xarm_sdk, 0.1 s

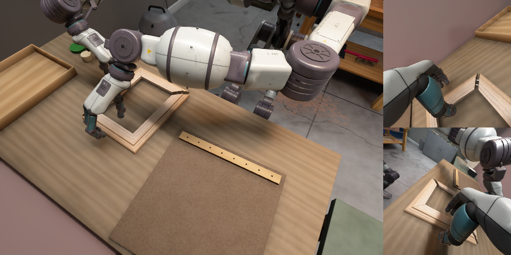R 716 -380 65, 0 3 -100, 10 100 3, 62, tips 21 17 153, 30 99 154, 6 100 154. L 871 -259 54, 3 0 -100, -99 12 -3, 64, tips 22 -16 153, 30 -99 155, 5 -100 155. Base. Camera 1097 162 640, -49 -28 -83, -53 85 3
right.set_servo_cartesian([715.5, -380.4, 64.5, 178.4, -0.4, 174.5])
right.set_gripper_position(444)
right.move_thumb(21.3, 16.9, 153.0)
right.move_index(29.9, 99.2, 154.1)
right.move_middle(5.8, 99.7, 154.3)
left.set_servo_cartesian([870.9, -259.3, 54.4, -178.1, 0.2, -96.8])
left.set_gripper_position(455)
left.move_thumb(21.7, -15.6, 153.4)
left.move_index(30.2, -99.5, 154.7)
left.move_middle(5.4, -100.1, 154.5)
base.move(0.0, 0.0, 0.0)

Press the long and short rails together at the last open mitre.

right.set_servo_cartesian([698.6, -353.6, 68.5, 178.3, -0.1, 160.8])
right.set_gripper_position(456)
right.move_thumb(21.4, 15.9, 153.0)
right.move_index(29.9, 100.0, 154.1)
right.move_middle(5.9, 100.3, 154.2)
left.set_servo_cartesian([851.8, -245.8, 67.7, -178.1, 0.2, -108.4])
left.set_gripper_position(459)
left.move_thumb(21.7, -15.2, 153.4)
left.move_index(30.1, -99.3, 154.7)
left.move_middle(5.5, -100.3, 154.5)
base.move(-0.1, 0.1, 0.0)
